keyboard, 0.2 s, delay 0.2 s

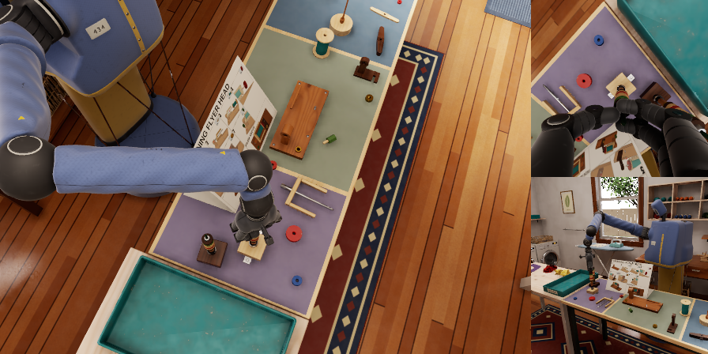R 13 1215 316, 0 100 0, -92 0 -38, 0, tips 0 -11 159, 15 5 160, -15 5 160. Base. Camera 1430, 3 93 36, 100 -3 0

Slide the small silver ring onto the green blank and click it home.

> f1 w1 z60 thumb 0 -1 0 index 0 1 0 middle 0 2 0
